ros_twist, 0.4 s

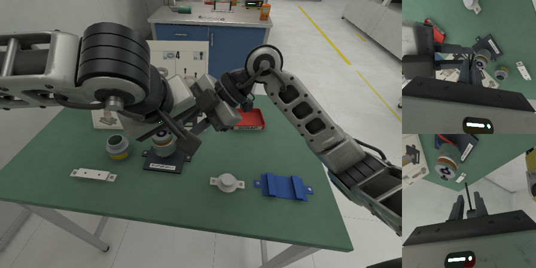R 411 -39 195, 2 73 -69, -88 -31 -35, 24. L 394 -22 225, 44 -25 -86, -18 92 -35, 3. Base. Head -12 47. Camera 118 -17 494, 67 -14 -73, -21 -98 0

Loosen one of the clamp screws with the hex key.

right_twist: {linear: {x: -0.003, y: -0.105, z: 0.081}, angular: {x: -0.12, y: -0.13, z: 0.15}}
right_gripper: {position: 0.024}
left_twist: {linear: {x: 0.000, y: 0.000, z: 0.000}, angular: {x: 0.00, y: 0.00, z: 0.00}}
left_gripper: {position: 0.000}
cmd_vel: {linear: {x: 0.000, y: 0.000}, angular: {z: 0.000}}
head: {pan: 0.00, tilt: 0.00}
